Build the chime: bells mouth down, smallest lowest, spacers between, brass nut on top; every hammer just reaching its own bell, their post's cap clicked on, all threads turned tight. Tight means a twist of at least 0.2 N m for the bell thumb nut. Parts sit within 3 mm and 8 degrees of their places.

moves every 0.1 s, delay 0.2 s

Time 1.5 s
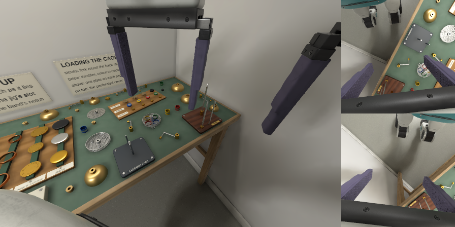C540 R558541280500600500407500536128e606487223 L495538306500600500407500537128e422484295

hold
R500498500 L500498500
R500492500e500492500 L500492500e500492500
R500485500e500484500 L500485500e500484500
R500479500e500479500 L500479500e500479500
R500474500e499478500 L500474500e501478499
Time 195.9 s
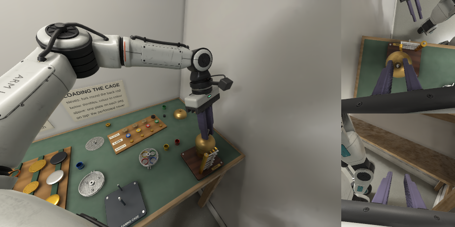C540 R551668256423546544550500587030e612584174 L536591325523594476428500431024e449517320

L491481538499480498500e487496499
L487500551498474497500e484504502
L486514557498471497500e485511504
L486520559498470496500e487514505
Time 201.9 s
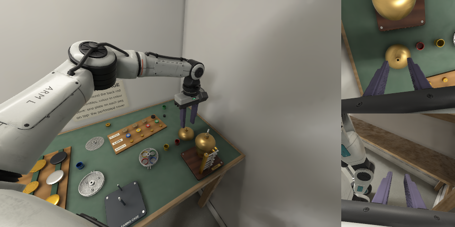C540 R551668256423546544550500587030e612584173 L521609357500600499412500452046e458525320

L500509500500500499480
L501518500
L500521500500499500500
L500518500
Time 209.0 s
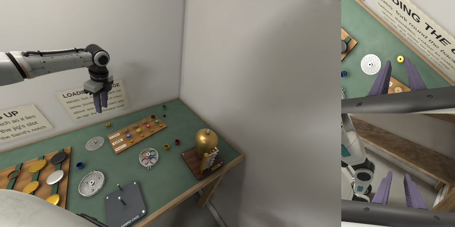C540 R551668256423546544550500587030e613584174 L412598373469595506523501597034e394527305

L500516500
L501505500
hold
hold
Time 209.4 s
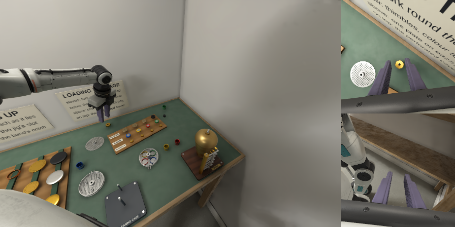C540 R551668256423546544550500587030e612584173 L410613374468594509528501596034e393532305

hold
hold
L501500501
hold
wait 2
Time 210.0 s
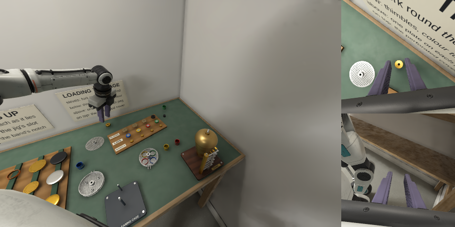C540 R551668256423546544550500587030e612584174 L410613374468594509528500596034e393532306

L500511499
L500523499501500500500
L499528500e503505503
L499524500
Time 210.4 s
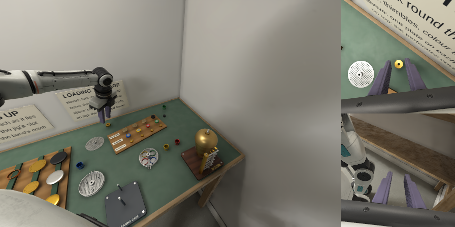C540 R551668256423546544550500587030e612584174 L410616374468594509528500596034e393533306

L500515500
L500507500500500499465
hold
L500500500500500500500
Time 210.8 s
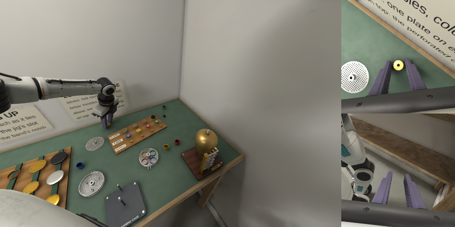C540 R551668256423546544550500587030e612584174 L410625374468594510528500596034e395536307

hold
hold
hold
L500497500
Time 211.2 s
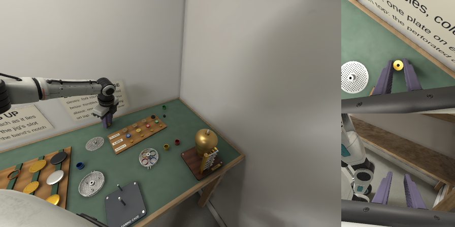C540 R551668256423546544550500587030e612584174 L410626374468594510528500596024e395536307

L500480500
L502460499500499500500
L509448496500493500500
L518446491500485500500e508480503
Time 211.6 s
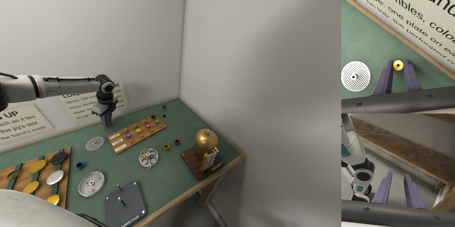C540 R551668256423546544550500587030e612584174 L410617373468594510527499596024e393533306

L532455485499474500500
L544468479499465501500
L551481477499461501500
L553489476499459500500e533491517
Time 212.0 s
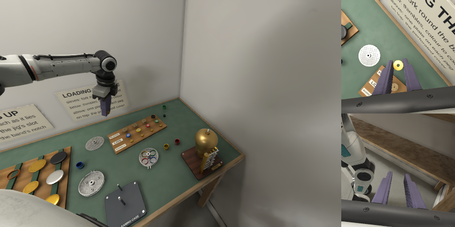C540 R551667256423546544549500587030e612583174 L421598369468595500499499600024e397527307

L554492476500459499500
L554492476500459500500
L555492476500459500500
L555491478500458499500e520497507
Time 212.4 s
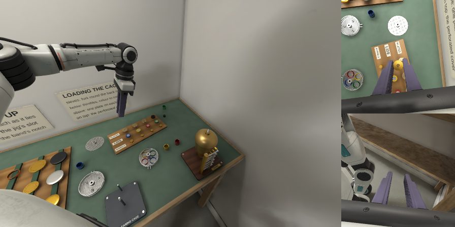C540 R551668256423546544550500587030e612584174 L444593358473594481442499581024e410523315

L555491478500458499500e517495505
L555491479500459499500e513495503
L556491479500459500500e510494501
L556491480500458499500e507493500
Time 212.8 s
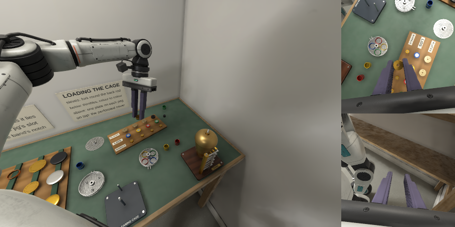C540 R551668256423546544550500587030e612584174 L468590348489594469405499532024e420522318

L556491480500458499500e505492499
L556491481500459499500e506491499
L555491482500459499500e506489498
L555491483500458499500e508486497
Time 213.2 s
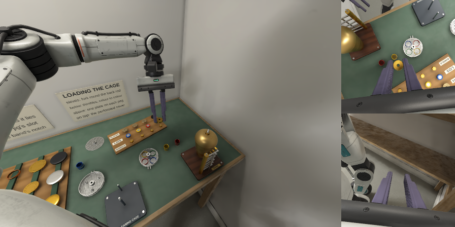C540 R551668256423546544550500587030e612584174 L496585338511594469407499464024e425518318

L555492483500458499500e513482496
L553492484500460500500
L544493487500466499500
L533494490501474499500
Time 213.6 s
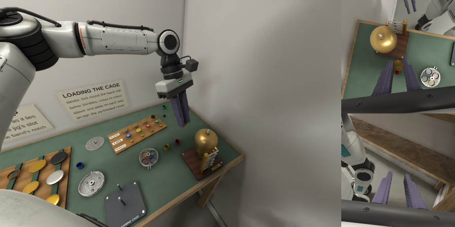C540 R551668256423546544549500587030e612584174 L516582331526594479439499421024e429513317

L521496494501482499500
L513498497500490500500
L506499499500496500500
hold
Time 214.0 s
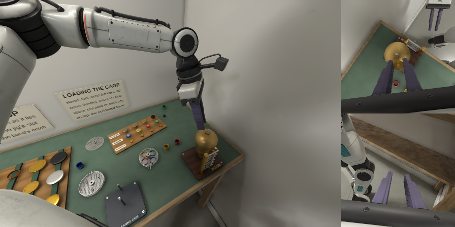C540 R551668256423546544550500587030e612584174 L529580327532594490470500405024e436506315

hold
hold
hold
L511501497
L520502495
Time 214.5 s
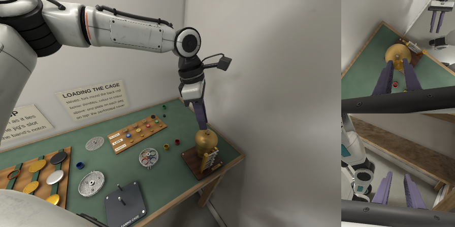C540 R551668256423546544550500587030e612584174 L530579327532594491472500404024e437505315

L515504496
L505505499500499499500
L500507500
L499508500e501500500
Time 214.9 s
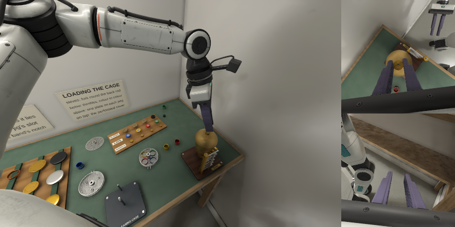C540 R551668256423546544550500587030e612584174 L536580325531595491471500404024e442505315

L499507500
hold
hold
hold
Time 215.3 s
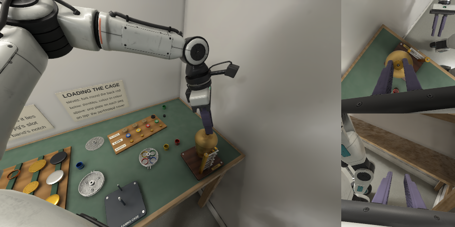C540 R551668256423546544550500587030e612584174 L536583325532594491472500404024e442506315

L500502501
L500505501500503500500
L499505500500517500500
L499505500500531501500
L499505500500537501500
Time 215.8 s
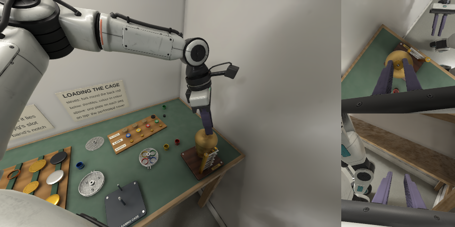C540 R551668256423546544550500587030e612584174 L536584326532594490471500404024e442506316

L498504500500539500500e522517505
L498504500500539500500
L498504500501539500500
L498504500501539500500
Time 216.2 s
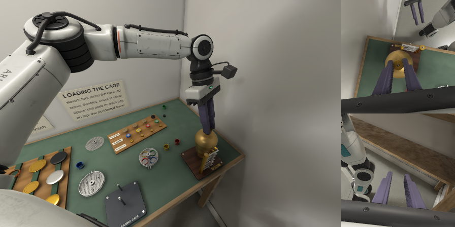C540 R551668256423546544550500587030e612584174 L536584325523594475428500431024e449514319

L498504501501539500500
L498504501501539500500e534506493
L498504501501539500500
L498504501501539500500
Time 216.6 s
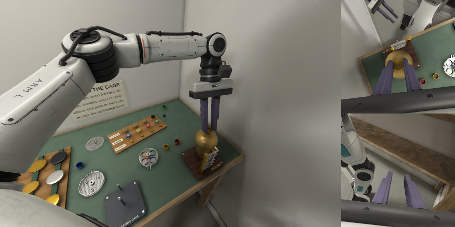C540 R551667256423546544550500587030e612583174 L535584325506594467402500482024e462520318

L498504502501539500500
L498504502500540500500
L498504502500540500500e523501488
L498504502501539500500
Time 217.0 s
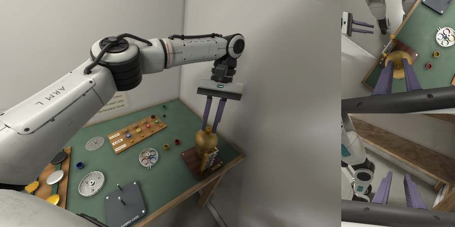C540 R551668256423546544550500587030e612584174 L535584325487594469408500539024e476522314

L498504502501539500500
L499504503500539500500
L499504503500539500500e504496497
L499504503500539500500e499493499
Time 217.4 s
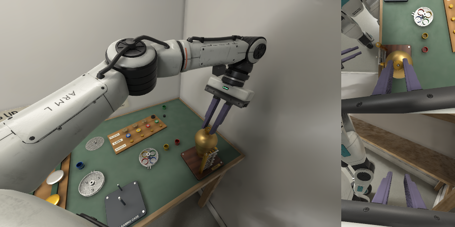C540 R551668256423546544550500587030e612584174 L534584325472594482445500584024e483522309

L499504503500539500500e495492501
L499504503500539500500e492492503
L500504503500539500500e489492504
L500504503500540500500e487492506
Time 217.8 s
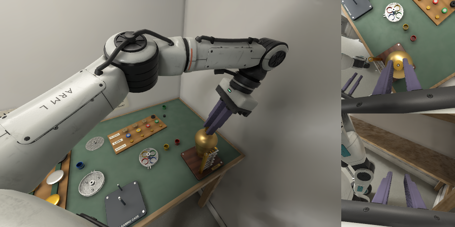C540 R551668256423546544549500587030e612584174 L534584326467594500500500600024e483519308

L500504503500540500500e485493507
L500504503500539500500e483493507
L500504502500539500500
L501504502500539500500
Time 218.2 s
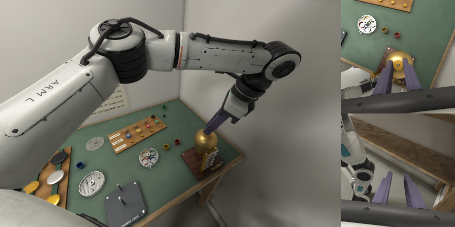C540 R551668256423546544550500587030e612584174 L534584326473594519556500583024e478515310

L501504502500539501500
L501504502500539501500
L501504501499539500500e474500509
L501504501499539501500
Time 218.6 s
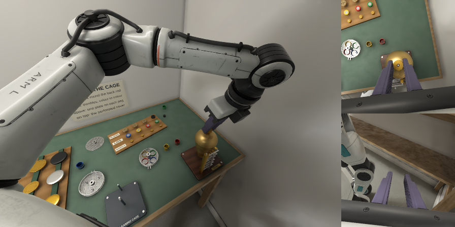C540 R551668256423546544550500587030e612584174 L535584327490594532595499532024e466513315

L501504501500539501500
L501504501500539501500
L501504500499539501500
L501503500500539501500e473509506
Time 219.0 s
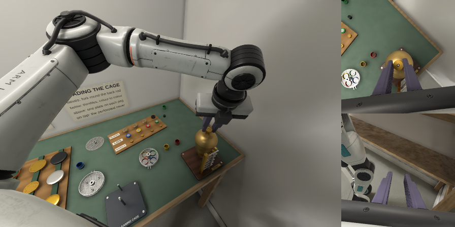C540 R551668256423546544550500587030e612584174 L535584327507594533598499481024e457514318

L501503500500539501500
L500503500500539501500
L500503500500537501510
L500503500500523500509
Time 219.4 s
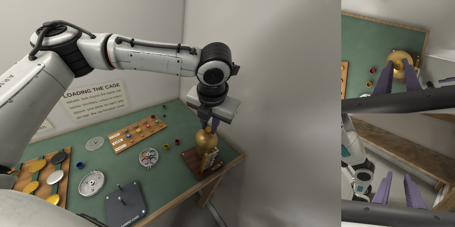C540 R551668256423546544550500587030e612584174 L536584327525594522567499426024e443520321

L500503500500508500500
L500503501
L500501500500501502500
L499501500496500509500
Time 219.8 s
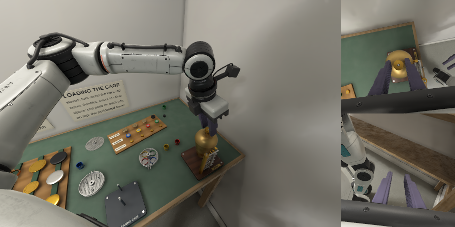C540 R551668256423546544550500587030e612584173 L536585326531594514544499410034e440523321

L499501500492500516500
L499501499491500520500
L498501498491500519500e544494492
L498500498495499512500
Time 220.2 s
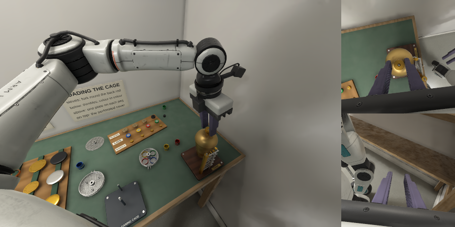C540 R551668256423546544550500587030e612584174 L536585326519598508543499410033e448522321

L499499500499495504500
L499500501500477500500
L500500501500457499500e499495499
L500500500500447500500
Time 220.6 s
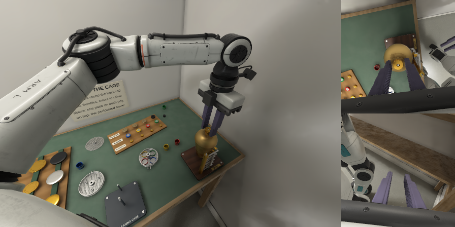C540 R551668256423546544549500587030e612584174 L535585326500600500546500411033e460520318

L501500499500445500500e501491497
L500500500500445500500
L500500500500445500500
L500500500500445500500e501492497
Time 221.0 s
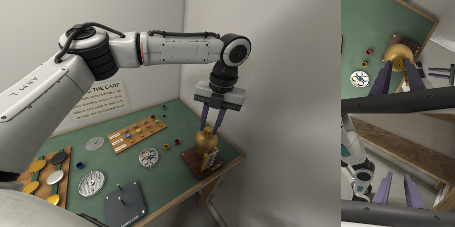C540 R551668256423546544550500587030e612584174 L535586326500600500593500464033e460518318

L500500500501445500500
L500500500501445500500e501490496
L500500500500444500500
L500499501500444500500e502490495
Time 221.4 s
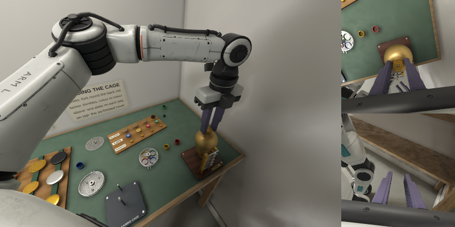C540 R551668256423546544550500587030e612584174 L535585326500600501584500554033e461513316

L500500500500445500500
L500500500500445500500e502490495
L500501500500445500500
L500500500500445500500e502489494
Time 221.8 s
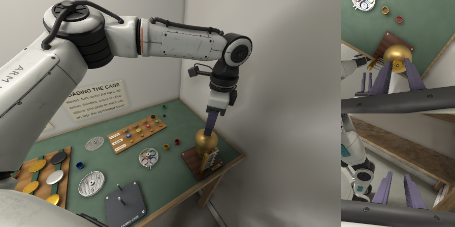C540 R551668256423546544550500587030e612584174 L535585326500600501526500596033e461510315

L500500500500445499500
L500499500500445500500e502489493
L499500500500445500500
L500500500500444500500e504488492
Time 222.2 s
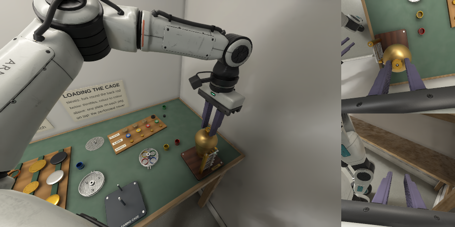C540 R551668256423546544550500587030e612584174 L535585326500600500446500584033e462506312

L500500499500444500500
L500500500500445500500
L500500500500449500500
L500500500500468499500e500499499
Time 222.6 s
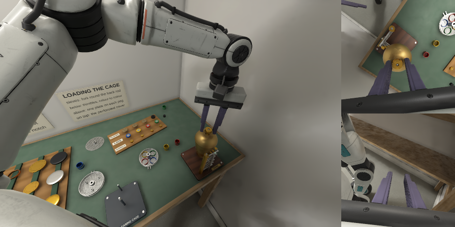C540 R551668256423546544550500587030e612584174 L535586326500600500401500516033e464501309

hold
L500500500500499500500
hold
L500500500500500500467
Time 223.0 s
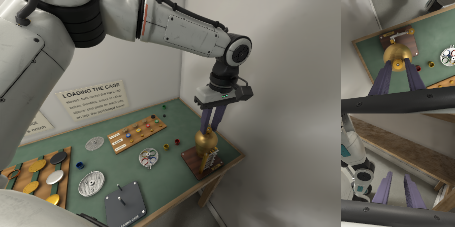C540 R551667256423546544549500587030e612583174 L535585326500600500405500468033e464500308

L500501500500501500500
L500500500500505500500
L500500500500523500500
L500500500500543500500
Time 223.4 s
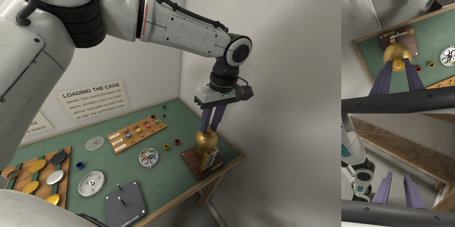C540 R551667256423546544550500587030e612583173 L535585326500600500405500468025e464500308

L499500500500553500500e496510508
L499500500500555500500
L499500500500555501500e497511507
L499500500500555501500
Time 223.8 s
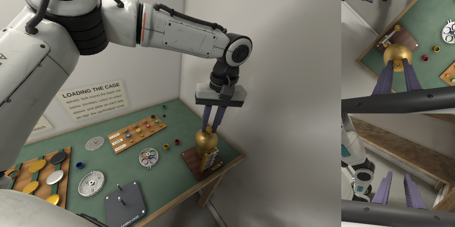C540 R551668255423546544550500587030e612584173 L535585326500600500402500522024e463503311

L499500500500555500500e497509505
L498500500500555500500
L498500500500555501500e498509505
L498500501500556501500
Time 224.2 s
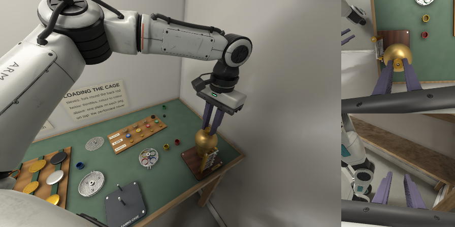C540 R551668256423546544549500587030e612584174 L535585326500600500451500587024e461508314

L498500501500556501500e499507503
L498500501500555500500
L498500502500555500500
L498500502501555500500e499509504
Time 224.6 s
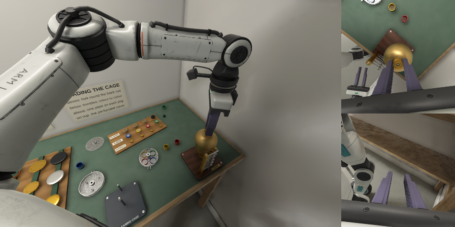C540 R551668256423546544549500587030e612584174 L535586326500600500532500595024e461512316

L499500502501555500500
L499500502501555500500e500506502
L499500502501555500500
L499500502501555500500e499505502
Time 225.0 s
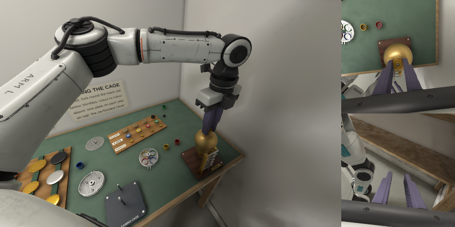C540 R551668256423546544550500587030e612584174 L535586325500600500592500540024e460517318

L499500502500555500500
L500500502500555500500
L500500502500555500500e500507502
L500500502500551500510
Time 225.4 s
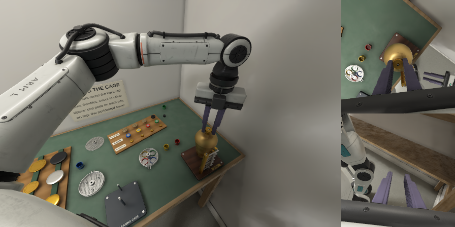C540 R551668256423546544550500587030e612584174 L535586325500600500591500459024e460519318

L500500502500531500509
L501500502500507500500
L501500502501479500500e500494498
L500500500500457500500
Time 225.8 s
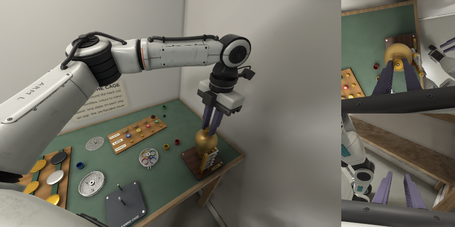C540 R551668256423546544550500587030e612584174 L535586326500600499545500411024e460522319

L500500499500447499500e499494499
L500500500500445500500
L500500500500444500500e501491497
L501500499500444500500
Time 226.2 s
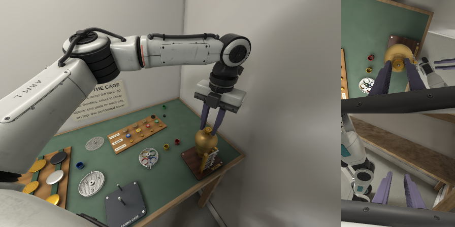C540 R551668256423546544550500587030e612584174 L535586326500600500584500445033e460520319

L500500499500445500500
L500500500500445500500e500491497
L499500501500445500500
L500500500500445500500
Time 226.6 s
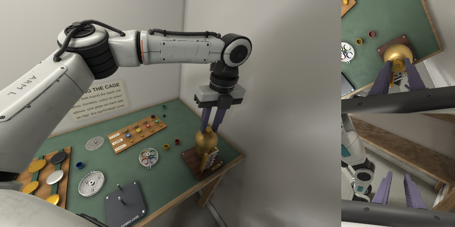C540 R551667256423546544550500587030e612583173 L535585326500600500593500536033e460516317

L500500500500445500500e501491496
L500500500500444500500
L500499500500444500500e502489495
L500500500500445500500
